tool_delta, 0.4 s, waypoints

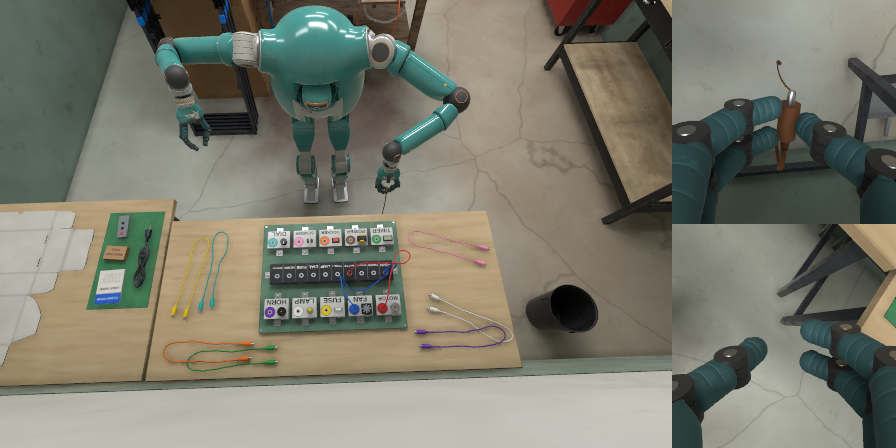R -511 976 718, 2 89 -45, -73 -29 -62, 21, tips 0 -20 146, 12 19 147, -12 18 146. L 208 1213 656, 4 99 -12, 99 -5 -10, 8, tips 0 15 146, 12 -9 146, -12 -10 147. Base. Camera 1951, -1 93 38, 100 1 0

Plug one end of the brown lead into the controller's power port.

R538522442499500500501t500500500i500500500m500500500 L489509403500495548492t500484493i500516492m500512495 B500500500
